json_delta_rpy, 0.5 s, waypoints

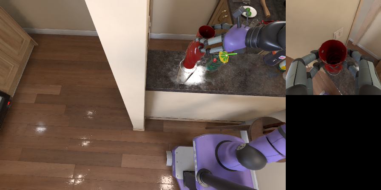R 464 282 337, 51 60 -62, 76 -65 -1, 50, tips 18 -33 146, 18 32 147, -18 28 146, -18 -28 146. Camera 54 495 765, 37 2 -93, 5 -100 0

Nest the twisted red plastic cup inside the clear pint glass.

{"arm": {"position": {"x": -0.6, "y": -0.4, "z": -58.3}, "rotation": {"roll": -0.5, "pitch": 0.9, "yaw": 0.0}, "grip": 0.28, "thumb": {"thumb_x": 0.0, "thumb_y": 9.4, "thumb_z": -1.6}, "index": {"index_x": 0.0, "index_y": -14.9, "index_z": -2.9}, "middle": {"middle_x": 0.0, "middle_y": -11.7, "middle_z": -3.0}, "ring": {"ring_x": 0.0, "ring_y": 12.6, "ring_z": -2.8}}}
